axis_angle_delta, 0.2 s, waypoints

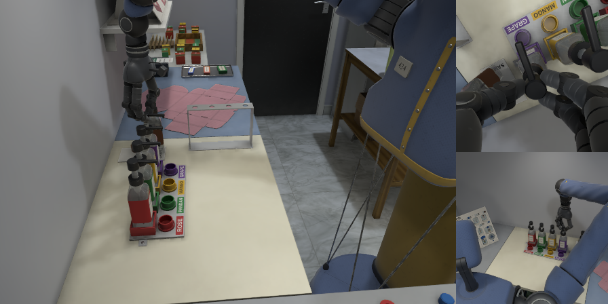R 841 -283 232, 2 1 -100, 64 77 2, 15, tips 0 -18 175, 15 20 177, -15 19 178. Base. Camera 848 684 710, -22 -80 -55, -96 26 0

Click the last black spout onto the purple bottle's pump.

position: 0.1 0.0 0.7; rotation: -0.26 0.34 -0.90 0.2; gripper: 0.0; thumb: 0.0 2.7 -1.3; index: 0.0 -2.3 -0.9; middle: 0.0 -2.3 -0.9
base: 0.0 0.0 0.0
